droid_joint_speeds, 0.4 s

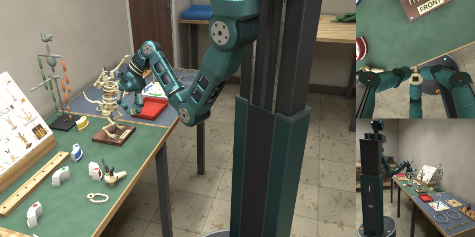R joints 87 21 114 39 -106 140, 178 -406 974, 6 -5 -100, -90 43 -8, 15, tips 0 -16 152, 14 8 152, -14 8 152. Torso joints 705. Base. Camera 753 608 1592, -53 -68 -50, -77 63 -4

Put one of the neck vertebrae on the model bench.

[-0.37, -0.36, -0.30, -0.36, 0.64, -0.06, 1.00, 0.000, 0.000, 0.000, 0.000, 0.000, 0.000, 0.000, 0.000, 0.000, 0.000, 0.000, 0.000, 0.000]
